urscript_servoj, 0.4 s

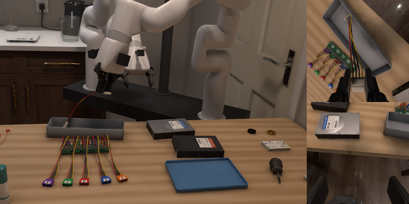R joints 151 13 -88 149 18 -14 4, 347 107 112, 52 51 -68, 70 -71 0, 89. L joints -41 13 66 112 -17 45 -67, 588 119 171, 30 -12 -95, -94 16 -31, 22. Camera 1440 737 530, -83 -43 -36, -48 88 6
servoj([2.6413, 0.2305, -1.5375, 2.5939, 0.3202, -0.2419, 0.0758]) # right
rq_move(1) # right
servoj([-0.7133, 0.2187, 1.1590, 1.9626, -0.2932, 0.7791, -1.1720]) # left
rq_move(192) # left

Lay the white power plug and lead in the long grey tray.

servoj([2.6385, 0.2306, -1.5360, 2.5936, 0.3197, -0.2420, 0.0760]) # right
rq_move(0) # right
servoj([-0.5993, 0.5028, 1.0393, 1.8260, -0.3326, 0.9602, -1.2122]) # left
rq_move(255) # left
